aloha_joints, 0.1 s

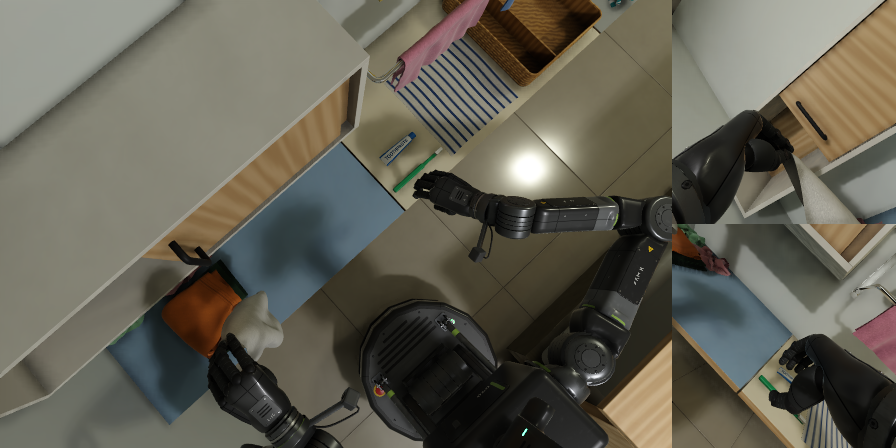R joints 87 77 -71 129 60 -56 42, 489 -255 144, 25 8 -97, 92 30 26, 43, tips 15 18 125, 21 75 126, 4 76 126, -13 77 122, -28 79 109. L joints 84 38 -23 126 24 -91 36, 534 229 452, 84 3 -55, -55 2 -84, 0, tips 13 -46 124, 21 -52 126, 3 -46 125, -13 -47 121, -27 -49 109. Torso joints 186. Base. Camera 501 34 1179, 9 -8 -99, -67 -74 0
[1.467, 0.668, -0.403, 2.198, 0.418, -1.585, 0.625, 0.00, 0.013, -0.046, 0.124, 0.021, -0.052, 0.126, 0.003, -0.046, 0.125, -0.013, -0.047, 0.121, -0.027, -0.049, 0.109, 1.518, 1.343, -1.232, 2.251, 1.052, -0.969, 0.735, 0.45, 0.015, 0.018, 0.125, 0.021, 0.075, 0.126, 0.004, 0.076, 0.126, -0.013, 0.077, 0.122, -0.028, 0.079, 0.109, 0.186, 0.000, 0.000, 0.000]

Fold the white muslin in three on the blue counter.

[1.520, 0.597, -0.430, 2.158, 0.465, -1.606, 0.618, 0.01, 0.019, -0.075, 0.109, 0.019, -0.031, 0.117, 0.005, -0.039, 0.120, -0.013, -0.047, 0.121, -0.027, -0.050, 0.109, 1.518, 1.344, -1.232, 2.251, 1.052, -0.968, 0.735, 0.44, 0.015, 0.018, 0.124, 0.021, 0.075, 0.126, 0.004, 0.076, 0.126, -0.013, 0.076, 0.122, -0.028, 0.078, 0.109, 0.186, 0.000, 0.000, 0.000]
